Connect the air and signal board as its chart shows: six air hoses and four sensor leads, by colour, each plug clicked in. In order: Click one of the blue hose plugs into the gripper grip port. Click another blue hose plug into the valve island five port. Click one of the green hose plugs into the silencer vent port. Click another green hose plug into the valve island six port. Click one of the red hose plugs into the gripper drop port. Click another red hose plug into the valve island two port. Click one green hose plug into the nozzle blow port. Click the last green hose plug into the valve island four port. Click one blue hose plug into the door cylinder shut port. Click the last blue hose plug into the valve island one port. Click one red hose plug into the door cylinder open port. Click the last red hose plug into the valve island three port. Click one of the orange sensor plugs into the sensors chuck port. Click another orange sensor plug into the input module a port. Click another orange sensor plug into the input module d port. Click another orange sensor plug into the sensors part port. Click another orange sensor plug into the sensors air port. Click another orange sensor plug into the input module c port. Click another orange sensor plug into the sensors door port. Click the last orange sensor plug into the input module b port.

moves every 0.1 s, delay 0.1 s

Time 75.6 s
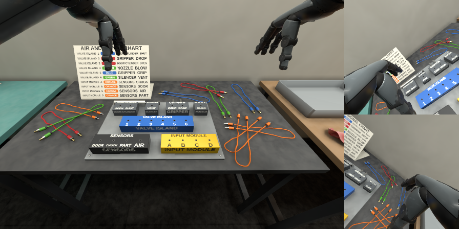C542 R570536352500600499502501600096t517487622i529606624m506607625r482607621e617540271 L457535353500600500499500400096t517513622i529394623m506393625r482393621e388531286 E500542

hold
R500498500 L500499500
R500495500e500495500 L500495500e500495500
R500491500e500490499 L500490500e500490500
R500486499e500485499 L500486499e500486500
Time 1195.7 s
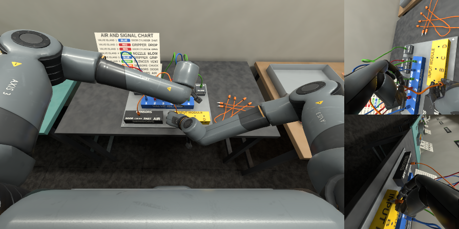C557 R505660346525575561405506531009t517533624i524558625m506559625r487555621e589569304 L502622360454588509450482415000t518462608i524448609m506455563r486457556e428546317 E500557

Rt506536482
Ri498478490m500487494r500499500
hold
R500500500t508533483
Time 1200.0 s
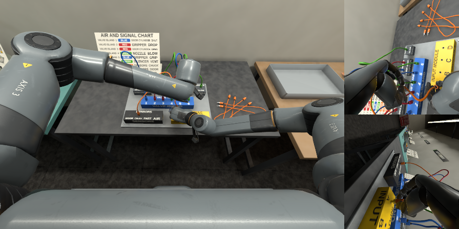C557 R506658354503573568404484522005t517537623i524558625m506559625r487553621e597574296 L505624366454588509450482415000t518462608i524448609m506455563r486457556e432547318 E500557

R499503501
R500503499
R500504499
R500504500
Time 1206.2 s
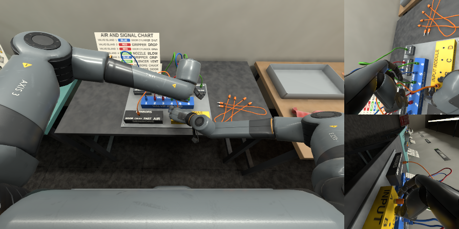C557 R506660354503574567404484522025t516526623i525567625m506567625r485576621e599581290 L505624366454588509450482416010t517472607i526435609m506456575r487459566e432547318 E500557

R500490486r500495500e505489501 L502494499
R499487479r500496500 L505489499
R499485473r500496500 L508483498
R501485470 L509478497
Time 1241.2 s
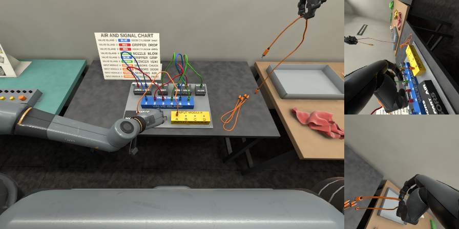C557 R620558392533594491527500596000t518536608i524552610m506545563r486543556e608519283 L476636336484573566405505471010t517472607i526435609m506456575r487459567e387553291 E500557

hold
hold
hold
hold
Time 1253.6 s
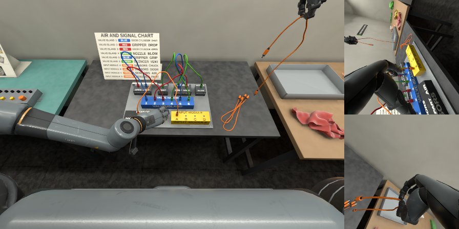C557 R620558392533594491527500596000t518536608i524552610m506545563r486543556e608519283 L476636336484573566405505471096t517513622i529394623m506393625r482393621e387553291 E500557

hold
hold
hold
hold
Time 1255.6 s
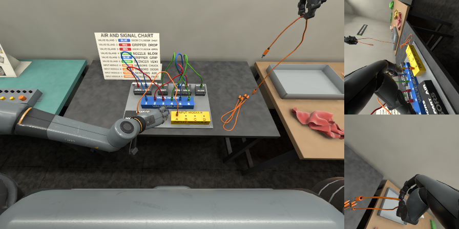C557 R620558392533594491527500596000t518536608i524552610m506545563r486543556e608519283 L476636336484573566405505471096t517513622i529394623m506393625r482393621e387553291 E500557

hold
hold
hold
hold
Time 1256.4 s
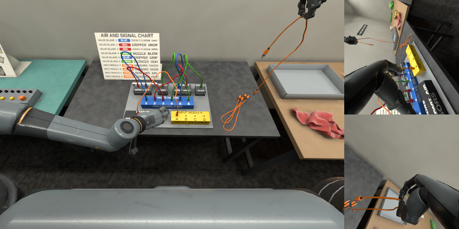C557 R620558392533594491527500596000t518536608i524552610m506545563r486543556e608519283 L476636336484573566405505471096t517513622i529394623m506393625r482393621e387553291 E500557

hold
hold
hold
hold
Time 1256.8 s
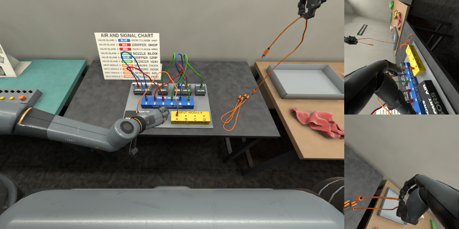C557 R620558392533594491527500596000t518536608i524552610m506545563r486543556e608519283 L476636336484573566405505471096t517513622i529394623m506393625r482393621e387553291 E500557

hold
hold
hold
hold
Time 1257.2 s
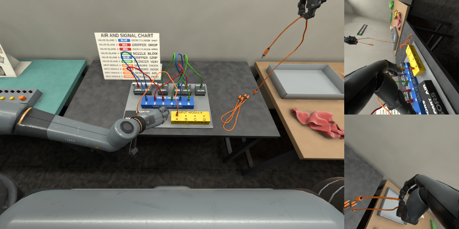C557 R620558392533594491527500596000t518536608i524552610m506545563r486543556e608519283 L476636336484573566405505471096t517513622i529394623m506393625r482393621e387553291 E500557

R499500498 Lt500497501i500501501r500501500
R494499491 Lt500488502i499510501m500506500r501506500
R489497484 Lt500483501i498516501m500512500r501512500
R486497480 Lt500485501i499511501m500512500r501512500
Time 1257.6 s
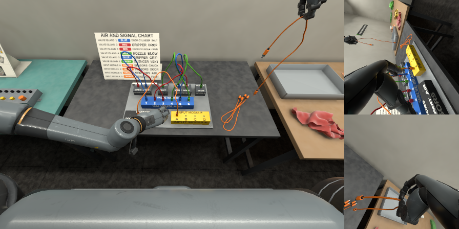C557 R619558391533594491527500596000t518536608i524552610m506545563r486543556e609519281 L476636336484573566405505471096t517509623i529397624m506394625r482395621e387553291 E500557

R486497479 Lt500489500i499509500m500512500r501512500
R486497480 Lt500489500i499510500m500512500r501512500
R485498479 Lt500487500m500512500r501512500
R480497472 Lt500488500i499510500m500512500r501512500
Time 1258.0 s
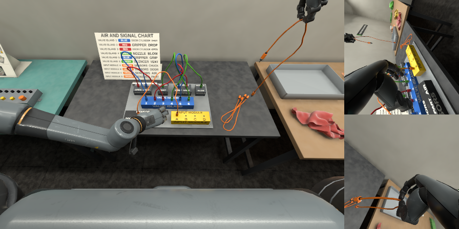C557 R613556382533594491527500596000t518536608i524552610m506545563r486543556e612519275 L476636336484573566405505471064t517492624i527413625m506410625r484410621e387553292 E500557

R474495465 L503500499t500490500i499511500m500512500r501512500
R471495461500501500500 L518503492500503500500t500492500i499512500m500512500r501512500
R471495460 L534506486500505500500t500496500r501508500
R470496464 L542507484500506500500t500492498i500505499m500503499r501506500e526519524
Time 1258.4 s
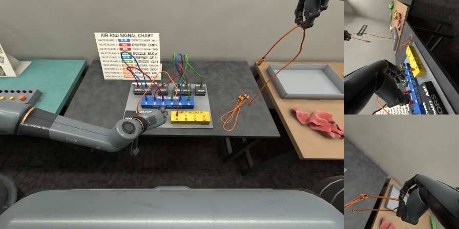C557 R602555368534594492527499596000t518536608i524552610m506545563r486543556e616519265 L480637335485573566404505472037t517479624i526426625m506425625r485425621e388555293 E500557

R468497469 L543507484500506500500t499500500i500503500m500502500r500502500e530518524
R466497473 L542507485500506500500t500499500i500502500m500501500r500503500e531519521
R463496475 L541507486500505499500t501487497i499509498m500505499e532518519
R461496475e496491502 L540506487500503499500t500499500i500501500m500502500
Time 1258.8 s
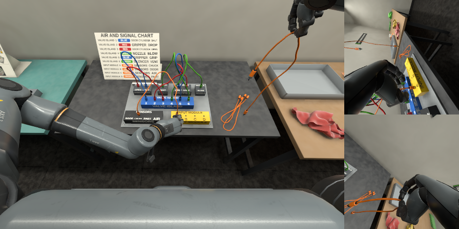C557 R588553354534594492527499596000t518536608i524552610m506545563r486543556e617518260 L498640328490573567402505481028t517476623i525432625m506430624r485431621e401563303 E500557

R461496477 L540506489500502500500t500494499i500504499m500502500
R460497480 L540507490t499506502i500496501
R459498483499501501500 L539507491
R457499487 L538506492500500499500t500504501e536516506
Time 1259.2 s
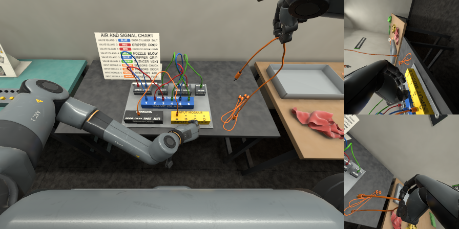C557 R571551344534594491528499596000t518536608i524552610m506545563r486543556e615515263 L516643324493573568401505484019t517470623i525435624m506432624r486433621e417572310 E500557

R455499490 L537506492e537514504
R458501492 L531505493
R464504492 L523504495
R470508492 L512502497
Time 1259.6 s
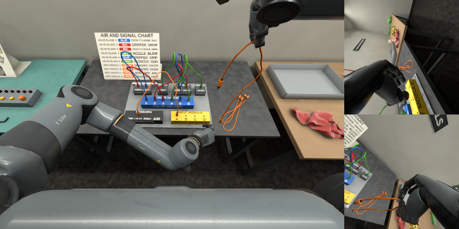C557 R552551339533594491528500596000t518536608i524552610m506545563r486543556e608509272 L531646320493573568401505484024t517474624i525433625m506432624r486433621e432579311 E500557

R474510493e485492515
R476511495e485492514
R478511497e485494514
R482511501
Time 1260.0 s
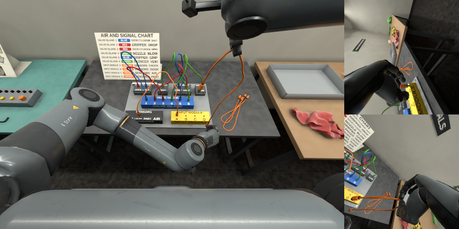C557 R540556337533594490528500596000t518536608i524552610m506545563r486543556e601505280 L535647319493573568401505484025t517474624i525433625m506432624r486433621e435580310 E500557

R487510504
R494511507
R498513508
R500513510
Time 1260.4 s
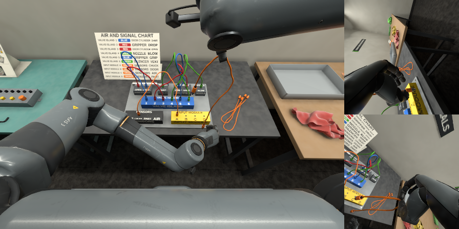C557 R535560338533594490529500596000t518536608i524552610m506545563r486543556e597505285 L535647319493573568401506484025t517474624i525433625m506432624r486433621e435580310 E500557

R500511512
R500508515
R500505517 L500500500
R500502518
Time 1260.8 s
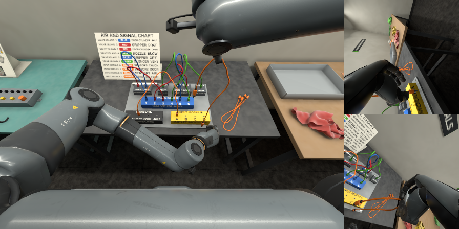C557 R534565343533594490529500596000t518536608i524552610m506545563r486543556e596507289 L535647319493573568401506484025t517474624i525433625m506432624r486433621e435580310 E500557

R500500517
R500500514
R501500512 L500499501
R501500511 L500498511
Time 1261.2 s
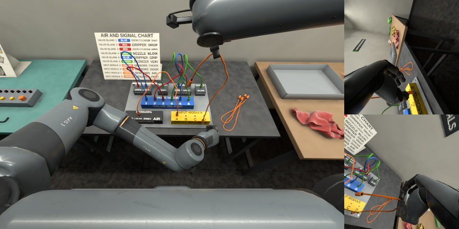C557 R535566351533594490528500596000t518536608i524552610m506545563r486543556e594509291 L535647319493573568401506484025t517474624i525433625m506432624r486433621e435580310 E500557

R500500510 L500497521
R499500509e496498502 L500496526e498489505
R500500507 L500496526
L500496521
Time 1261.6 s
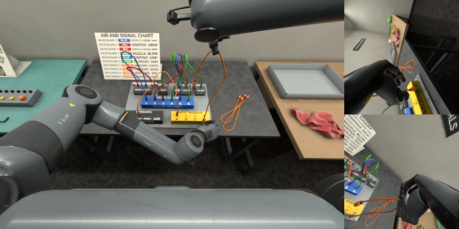C557 R535566355533594490528500596000t518536608i524552610m506545563r486543556e592509293 L535646327493573568401505484025t517474624i525433625m506432624r486433621e434577312 E500557

R500500500 L501497515
L501498508
L500499502
hold
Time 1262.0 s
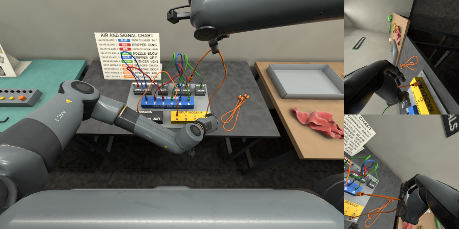C557 R535566356533594490528500596000t518536608i524552610m506545563r486543556e592509293 L535644334493573568401506484025t517474624i525433625m506432624r486433621e433575312 E500557

hold
hold
hold
hold
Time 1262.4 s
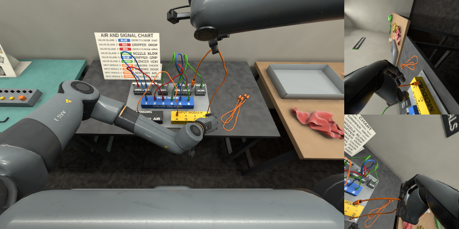C557 R535566356533594490528500596000t518536608i524552610m506545563r486543556e592509293 L535644334493573568401506484025t517474624i525433625m506432624r486433621e433575312 E500557

L500500499
hold
hold
hold
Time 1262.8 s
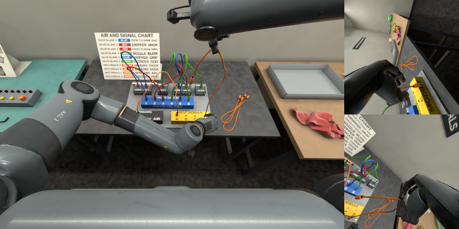C557 R535566356533594490528500596000t518536608i524552610m506545563r486543556e592509293 L535644334493573568401506484025t517474624i525433625m506432624r486433621e433575312 E500557

hold
hold
hold
hold
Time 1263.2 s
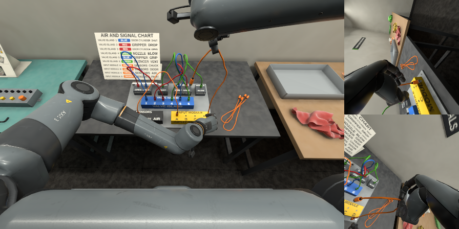C557 R535566356533594490528500596000t518536608i524552610m506545563r486543556e592509293 L535644334493573568401506484025t517474624i525433625m506432624r486433621e433575312 E500557

hold
hold
hold
hold
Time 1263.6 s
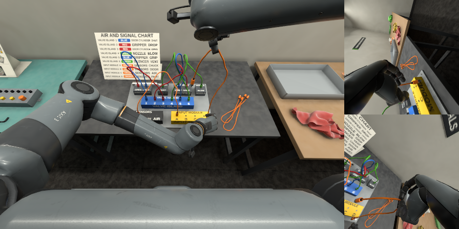C557 R535566356533594490528500596000t518536608i524552610m506545563r486543556e592509293 L535644334493573568401506484025t517474624i525433625m506432624r486433621e433575312 E500557

hold
hold
hold
hold
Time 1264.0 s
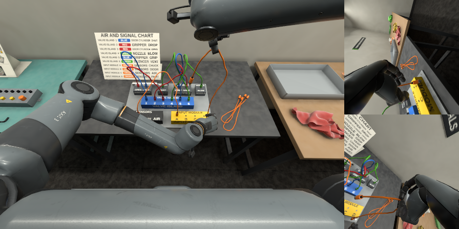C557 R535566356533594490528500596000t518536608i524552610m506545563r486543556e592509293 L535644334493573568401506484025t517474624i525433625m506432624r486433621e433575312 E500557

hold
hold
hold
hold
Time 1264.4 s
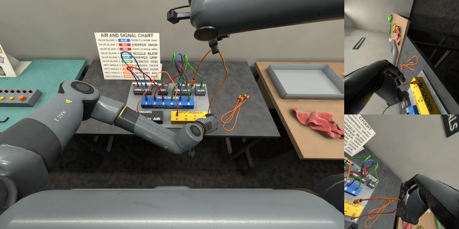C557 R535566356533594490528500596000t518536608i524552610m506545563r486543556e592509293 L535644334493573568401506484025t517474624i525433625m506432624r486433621e433575312 E500557

hold
hold
hold
hold
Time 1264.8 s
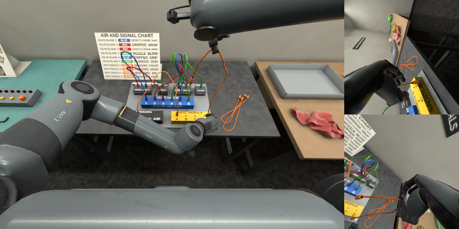C557 R535566356533594490528500596000t518536608i524552610m506545563r486543556e592509293 L535644334493573568401506484025t517474624i525433625m506432624r486433621e433575312 E500557

hold
hold
hold
hold
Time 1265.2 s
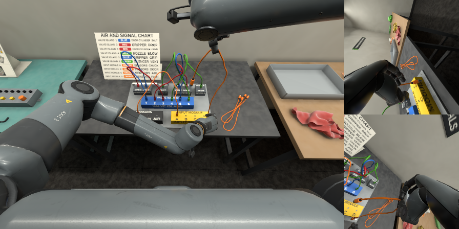C557 R535566356533594490528500596000t518536608i524552610m506545563r486543556e592509293 L535644334493573568401506484025t517474624i525433625m506432624r486433621e433575312 E500557

hold
hold
hold
hold
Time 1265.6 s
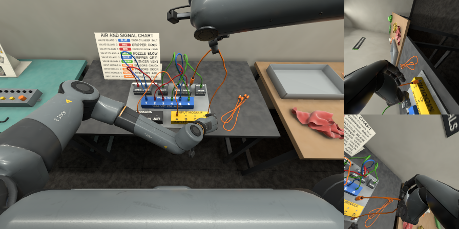C557 R535566356533594490528500596000t518536608i524552610m506545563r486543556e592509293 L535644334493573568401506484025t517474624i525433625m506432624r486433621e433575312 E500557

hold
hold
hold
hold
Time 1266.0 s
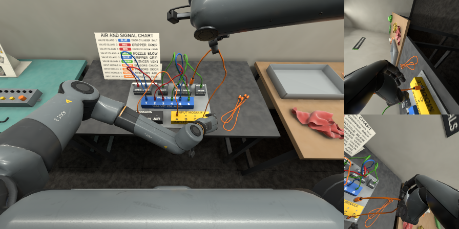C557 R535566356533594490528500596000t518536608i524552610m506545563r486543556e592509293 L535644334493573568401506484025t517474624i525433625m506432624r486433621e433575312 E500557

hold
hold
hold
hold
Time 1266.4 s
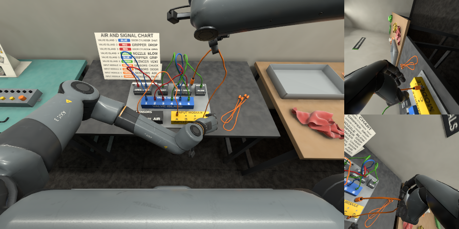C557 R535566356533594490528500596000t518536608i524552610m506545563r486543556e592509293 L535644334493573568401506484025t517474624i525433625m506432624r486433621e433575312 E500557

hold
hold
hold
hold
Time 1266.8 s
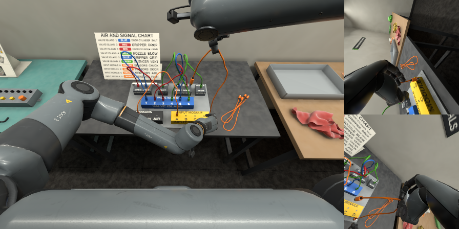C557 R535566356533594490528500596000t518536608i524552610m506545563r486543556e592509293 L535644334493573568401506484025t517474624i525433625m506432624r486433621e433575312 E500557

hold
hold
hold
hold
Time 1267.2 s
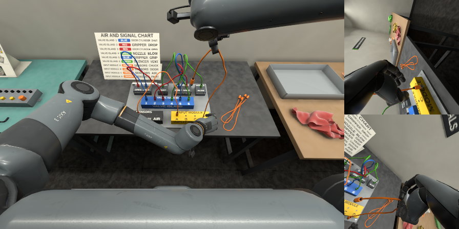C557 R535566356533594490528500596000t518536608i524552610m506545563r486543556e592509293 L535644334493573568401506484025t517474624i525433625m506432624r486433621e433575312 E500557

hold
hold
hold
hold
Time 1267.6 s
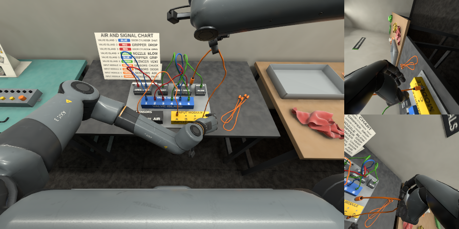C557 R535566356533594490528500596000t518536608i524552610m506545563r486543556e592509293 L535644334493573568401506484025t517474624i525433625m506432624r486433621e433575312 E500557

hold
hold
hold
hold
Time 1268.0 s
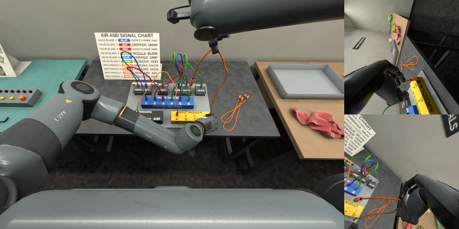C557 R535566356533594490528500596000t518536608i524552610m506545563r486543556e592509293 L535644334493573568401506484025t517474624i525433625m506432624r486433621e433575312 E500557

hold
hold
hold
hold
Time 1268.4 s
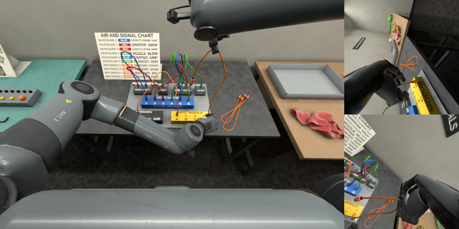C557 R535566356533594490528500596000t518536608i524552610m506545563r486543556e592509293 L535644334493573568401506484025t517474624i525433625m506432624r486433621e433575312 E500557

hold
hold
hold
hold
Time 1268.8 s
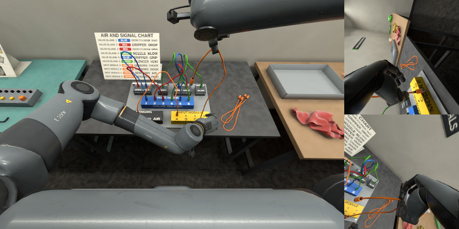C557 R535566356533594490528500596000t518536608i524552610m506545563r486543556e592509293 L535644334493573568401506484025t517474624i525433625m506432624r486433621e433575312 E500557

hold
hold
hold
hold
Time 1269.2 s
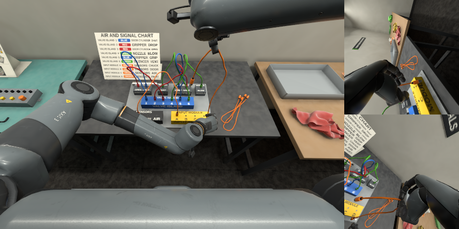C557 R535566356533594490528500596000t518536608i524552610m506545563r486543556e592509293 L535644334493573568401506484025t517474624i525433625m506432624r486433621e433575312 E500557

hold
hold
hold
hold
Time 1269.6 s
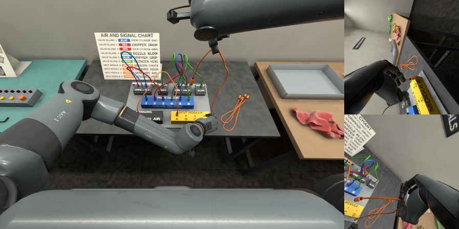C557 R535566356533594490528500596000t518536608i524552610m506545563r486543556e592509293 L535644334493573568401506484025t517474624i525433625m506432624r486433621e433575312 E500557

hold
hold
hold
hold
